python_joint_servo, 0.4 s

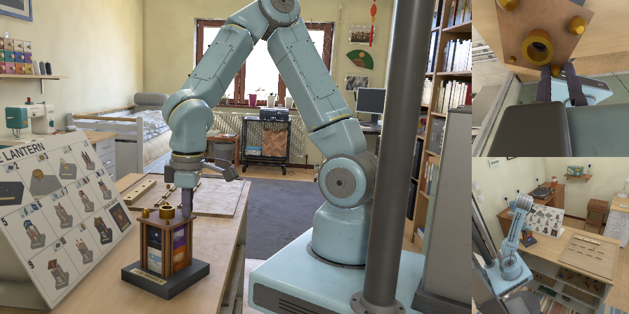R joints 5 28 62 131 -51 49 41, 315 249 150, 0 -1 -100, 52 -86 1, 21. Torso joints 564. Base. Camera -179 821 413, 54 -82 -19, -83 -56 4
arm.servo_j([0.084, 0.488, 1.075, 2.288, -0.895, 0.851, 0.709])
arm.gripper.move(0.021)
torso.move(0.564)
base.move(0.000, 0.000, 0.000)

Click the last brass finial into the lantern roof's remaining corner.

arm.servo_j([0.229, 0.437, 1.135, 2.261, -0.843, 0.896, 0.580])
arm.gripper.move(0.028)
